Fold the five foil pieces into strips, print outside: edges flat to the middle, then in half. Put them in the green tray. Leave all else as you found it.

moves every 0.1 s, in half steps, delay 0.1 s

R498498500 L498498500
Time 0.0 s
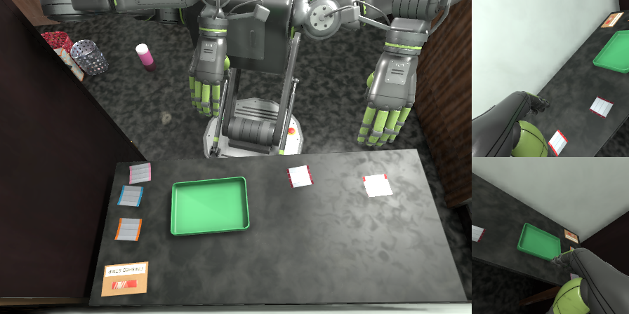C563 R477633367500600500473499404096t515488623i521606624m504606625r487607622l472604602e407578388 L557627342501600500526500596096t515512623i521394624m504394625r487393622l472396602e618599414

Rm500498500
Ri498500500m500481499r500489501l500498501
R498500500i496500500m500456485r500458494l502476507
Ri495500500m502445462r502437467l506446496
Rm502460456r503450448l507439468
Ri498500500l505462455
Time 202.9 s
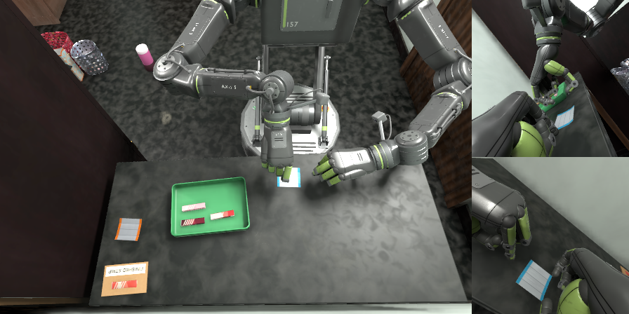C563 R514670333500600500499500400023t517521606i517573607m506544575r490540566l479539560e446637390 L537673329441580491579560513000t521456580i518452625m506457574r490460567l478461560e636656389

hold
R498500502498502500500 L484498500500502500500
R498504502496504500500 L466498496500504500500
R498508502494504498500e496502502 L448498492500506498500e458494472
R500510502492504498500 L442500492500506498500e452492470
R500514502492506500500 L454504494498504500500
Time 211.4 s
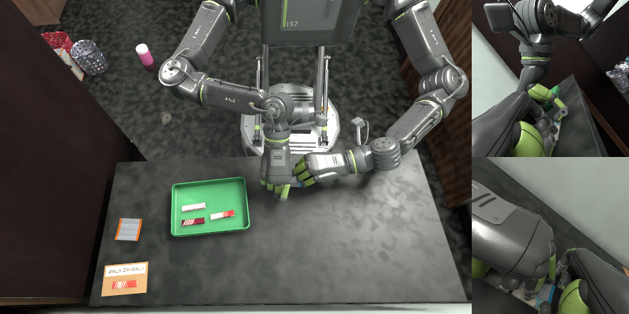C563 R513679324499600492494492400030t518516607i516577607m506544575r490540566l479539560e448641389 L524677331440580494579560508000t521456580i517450625m506457574r490460567l478461560e626658384

R484484510t498501499 L498508500i501504499
R488490510502500500500t498503499 L498506500
Rt498503499 Li501505499
hold
L500508500
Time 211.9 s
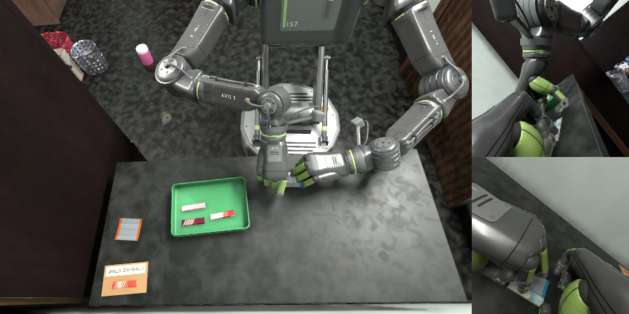C563 R511676326499600494494493400030t517516607i516577607m506544575r490540566l479539560e446640390 L524677331440580494580560509000t521456580i517451625m506457574r490460567l478461560e626658384

Li500505498
R508504500510498498500 L500510500
R516512498524496498500 L500512500
R514512498526496498500 L502512500
R508508500522498500500
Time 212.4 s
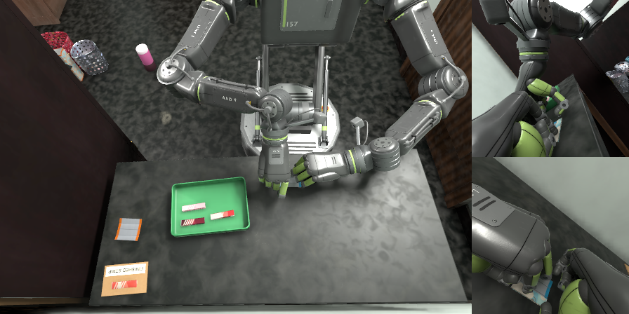C563 R513678326500600505496505400029t516516607i516577607m506544575r490540566l479539560e450639388 L524677331440580494579560508000t521456580i517451625m506457574r490460567l478461560e626658384

R500502506514500500500
R500500510
R498500512
R498500512e490494504
R500498510
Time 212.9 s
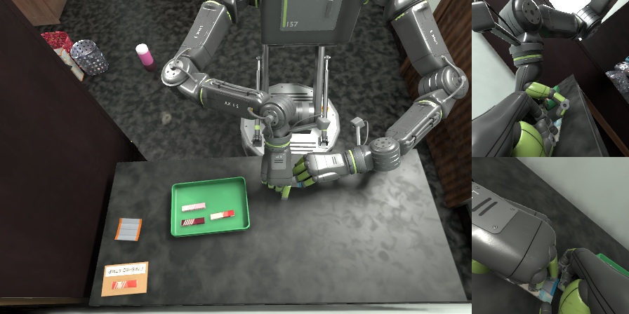C563 R514679328501599513496513401029t516516607i516577607m506544575r490540566l479539560e451639388 L524677331440580494579560508000t521456580i517451625m506457574r490460567l478461560e626658384

hold
Ri500499500
hold
Ri500498500
R500498502
R500496502 Li501506498
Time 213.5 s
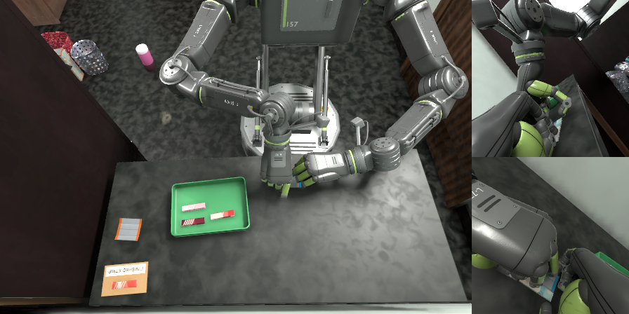C563 R514679329501599513496513401030t516516607i516579608m506544575r490540566l479539560e450638388 L524677331440580494579560508000t521456580i517451625m506457574r490460567l478461560e626658384

R500494502i501497500
R500492504 Li501507497
R500492504i501496500
R502492506 Li501508497
R502492506i500496499
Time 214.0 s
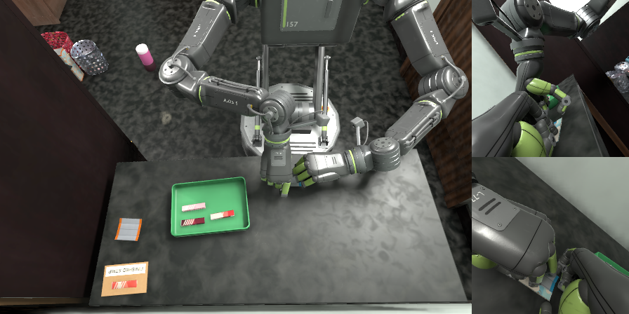C563 R514677329501599513496513401030t516516607i516578608m506544575r490540566l479539560e450638388 L524677331440580494579560508000t521456580i517451625m506457574r490460567l478461560e626658384

R502494508 Li502509496
R500496508
R500496508
R500496508i500501500 Li501507497
R500498510
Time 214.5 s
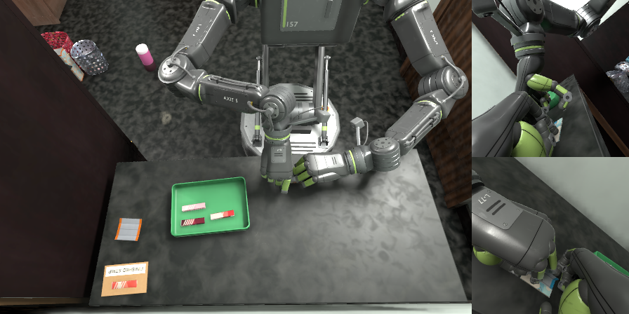C563 R514676330501599513496513401028t516516607i516575607m506544575r490540566l479539560e449637388 L524677331440580494579560509000t521456580i518452625m506457574r490460567l478461560e626658384

R500498510
R500500508i500501501 Li501508496
R500502508 Li501509496
R498504508
R500506508 Li502514494
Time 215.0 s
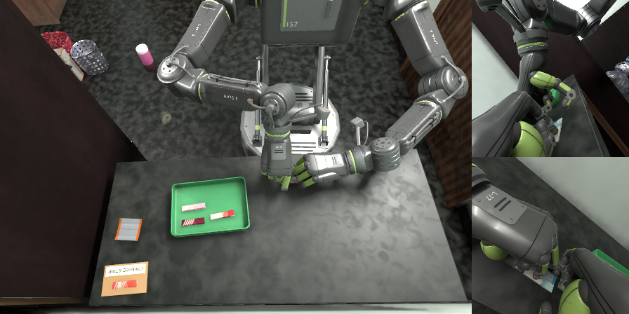C563 R514676333501599513496513401029t516516607i516577608m506544575r490540566l479539560e448638388 L524677331440580494579560509000t521456580i517451624m506457574r490460567l478461560e626658384

R500508506i500501500 Li501509496
R500510504i499501500 Li502514494
R500514502 Li501510496
R502524502
R500534502i500501500 Li502511495
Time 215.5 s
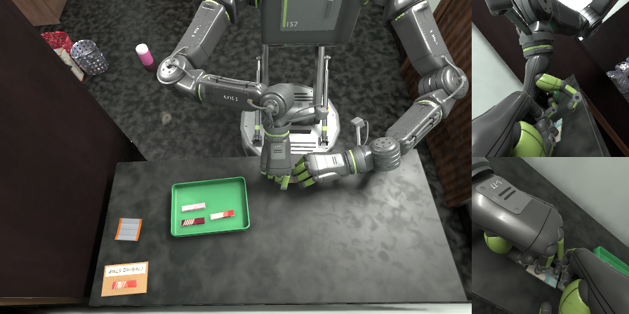C563 R514679334501599512496512401029t516516607i516577607m506544575r490540566l479539560e448639389 L524677331440580494579560509000t521456580i518455624m506457574r490460567l478461560e626658384

R498532504i499503502
R498530504i499505504
Ri498506506
Ri498507507
R498526506i498508507
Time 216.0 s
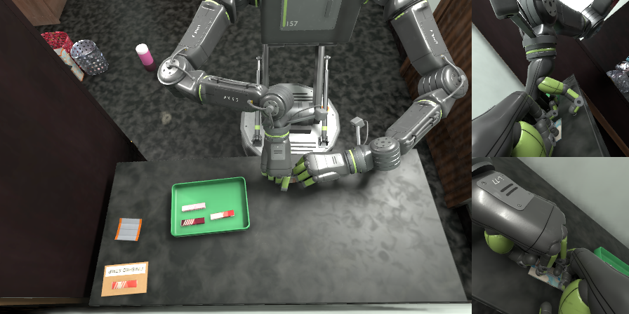C563 R515680333501600509496509400027t516516607i517573603m506544575r490540566l479539560e447640390 L524677331440580493579560508000t521456580i518454624m506457574r490460567l478461560e626658384

R498514504i498509508
R496502502508498502500i498510508
R494494498508486502500i498510507
R492492496506474502500i498511505
R494502496504480502500i498510503
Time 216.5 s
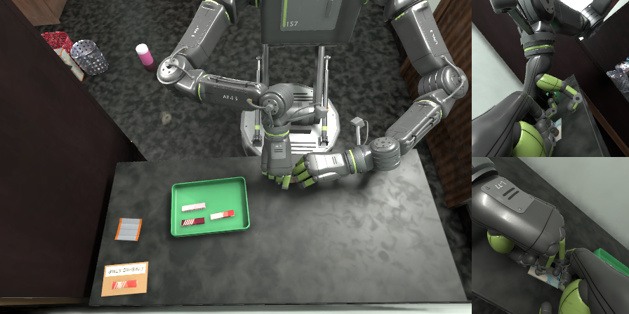C563 R514678333500599511501511401029t516516607i516576609m506544575r490540566l479539560e447639390 L524677331440580493579560509000t521456580i518454624m506457574r490460567l478461560e626658384

R496514498502492500500
R498532500i499505500
R498546502i499505500
R500546504
hold
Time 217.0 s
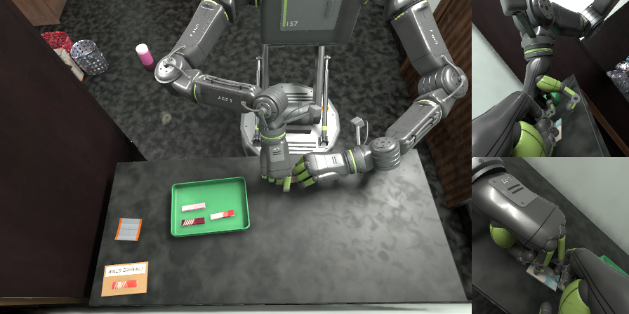C563 R513679332500600509510509401030t516516607i516578606m506544575r490540566l479539560e445640391 L524677331440580493579560508000t521456580i518455624m506457574r490460567l478461560e625658384

R500536508i498507506
Ri498508507
hold
Ri498508508 L500502500
L500490500
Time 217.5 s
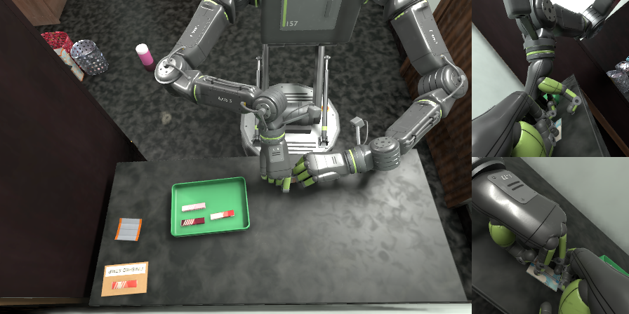C563 R513680332501600508509508401029t516516607i516577604m506544575r490540566l479539560e445641391 L524677331440580493579560509000t521456580i518455624m506457574r490460567l478461560e625658384

L502484498
Ri498509508 L504484498i501504497
L506490492500492500500i499495503
Ri498508508 L508498486500484500500i498491504
L508500482500480500500i498491504
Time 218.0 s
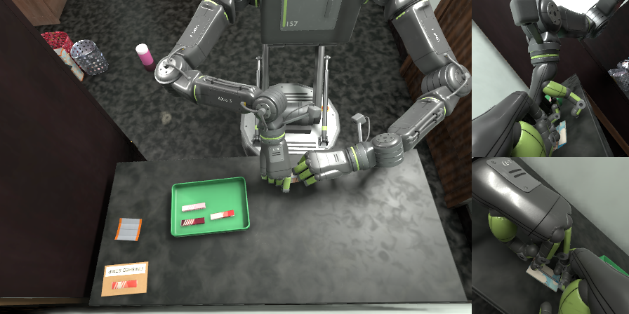C563 R513680332501600508509507401029t516516607i516576605m506544575r490540566l479539560e445641391 L525674330441580491580559512000t521456580i518459622m506457574r490460567l478461560e627656383

L508502482500480500500i500498501
L502508486500486500500
L498516494500494500500i500498501
L498522498i499498501e500504502
R500536510 L502524500
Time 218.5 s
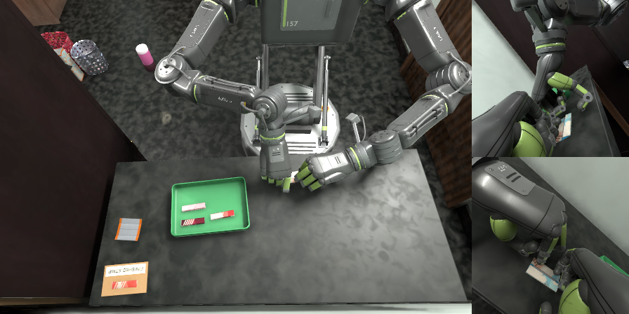C563 R514680331501600508509507401029t516516607i516576605m506544575r490540566l479539560e445641391 L525676327443580484578560521000t521456580i518454624m506457574r490460567l478461560e629655384

R500522510 L504518500
R500506508i498509507e506490494
R498496504i498509506e508486492 L500516498i500502499
R498490500e502488496 Li500502499
R498490496496498500500 L498510500i501506498
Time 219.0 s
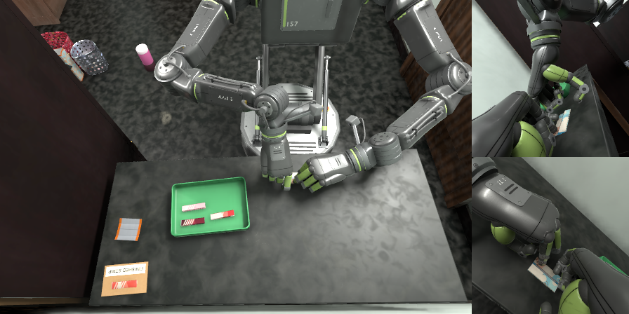C563 R514677333500599511510511401031t516516607i515581611m506544575r490540566l479539560e446639390 L526677326442580484577560521000t521456580i516447626m506457574r490460567l478461560e630656385

R500492492484494498500i500501500 L498504502
R504494486478486498500i501495497 L498504504i501509497
R508496480480480498500i502494496 Li501508498
R506498484488486498500i501495496 Li501507498
Li501508498
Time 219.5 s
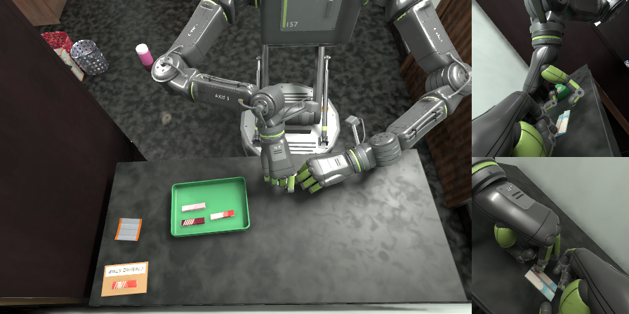C563 R515677328501600497520497402030t516516607i516579609m506544575r490540566l479539560e443640392 L526677326442580484577560521000t521456580i517449626m506457574r490460567l478461560e630656385

Li501507498
Li501508497
R500500502
R498506496500506500500 L500510504
R496512490500514500500 L502514504
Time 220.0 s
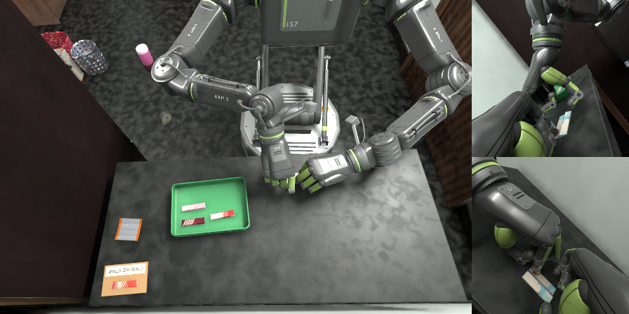C563 R515677328501600496521496402030t516516607i516578607m506544575r490540566l479539560e443640392 L525677326442580484577560521000t521456580i517454624m506457574r490460567l478461560e630655385

R496514490500512500500 Li501504498
R498510496
R500504496
R500500494
R500500490
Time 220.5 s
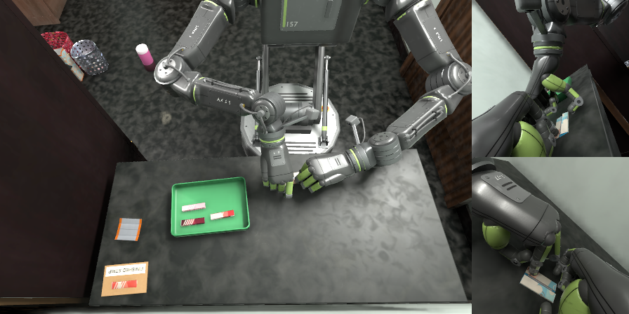C563 R514679325501600496514496401030t516516607i516578607m506544575r490540566l479539560e445642392 L526677326442580484577560521000t521456580i518454624m506457574r490460567l478461560e630656385

R500500490
Li500503499
hold
R500496500
R500492500
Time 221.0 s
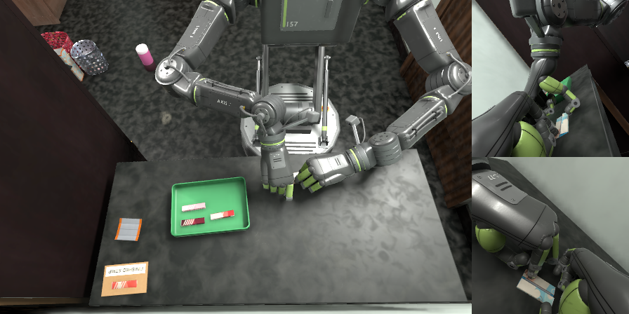C563 R514679324501600496514496401030t516516607i516578607m506544575r490540566l479539560e445641391 L526677326442580484577560521000t521456580i517453624m506457574r490460567l478461560e630656385

R500490500 Li500503499
R500490500
R500490498
R500490496
R500492494 Li500503499
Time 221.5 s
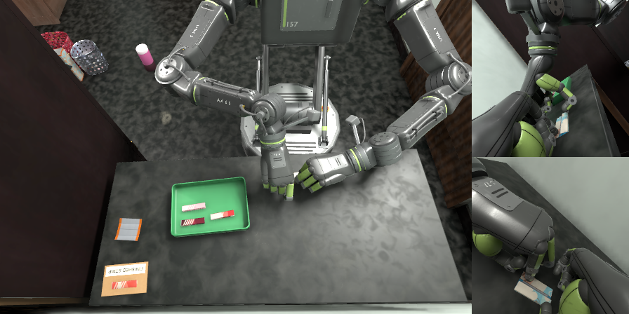C563 R514677323501600496514496401029t516516607i516578607m506544575r490540566l479539560e445641391 L526677326442580484577560521000t521456580i517453624m506457574r490460567l478461560e630656385

R500492492
R500494492
R500496490
R500498490
R500498492 Li500503499
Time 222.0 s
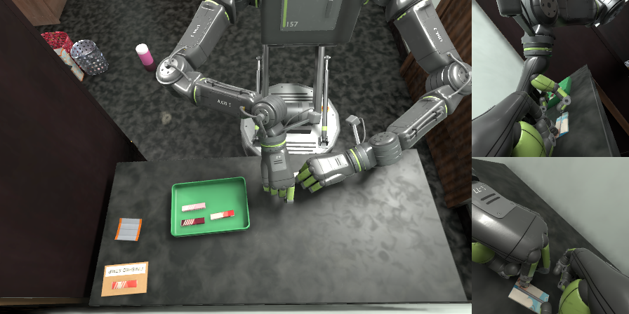C563 R514676321501600496514496401029t516516607i516578607m506544575r490540566l479539560e447640390 L526677326442580484577560521000t521456580i517453624m506457574r490460567l478461560e630656385

R500500494
R500500500t500503500i500496500 Li500502499
R498498518502506500500t500502500i500498500m500500499r500500499l500500499 L500512502
R494498538504512500500t500502500i500497500e490492504 L498510502
R494500546510516502500 Li500502499
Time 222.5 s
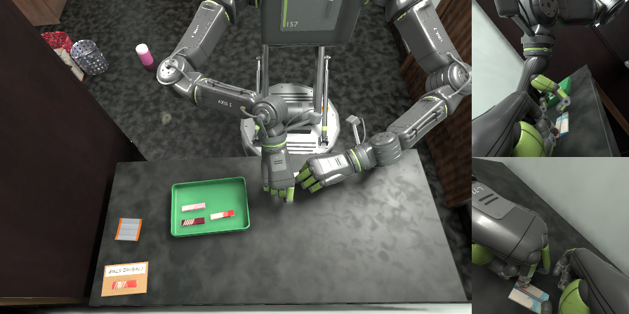C563 R514676322501600497511497401026t516518607i516575607m506544574r490540566l479539560e447640390 L526677326442580484577560521000t521456580i517453624m506457574r490460567l478461560e630656385

R494500542514516502500t500504499i500496499m500500498r500500498l500501499
R498500526512510500500t500501500i500499500m500500501r500500501l501500500 L500510502
R500500510t500503499i500497499m500500499r500501500
Rt500499500i500500501m500500501r500500501l500500501
Rt500501500i500497500m500500499r500500499l500500499
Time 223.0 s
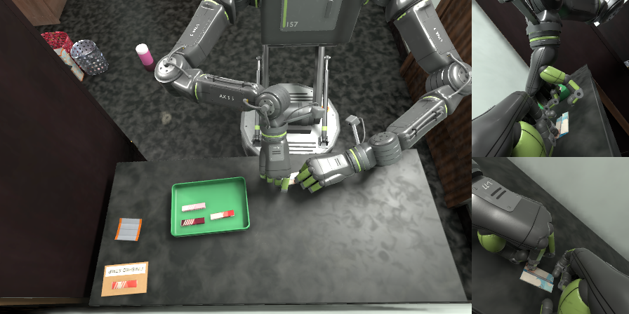C563 R513677330500600505502505400022t516521606i517572607m506544573r490540565l479539559e446639390 L526677326442580484577560521000t521456580i517454624m506457574r490460567l478461560e630655385

Rt500497501i499504501m500500501r500500501l500500501
R500498504504492502500t500498500
R500498506508484502500t500497500i499505500l500500501
R500498508510480500500t500497500i500503500
R500498508510480500500 Li500500499
R500504506506486502500
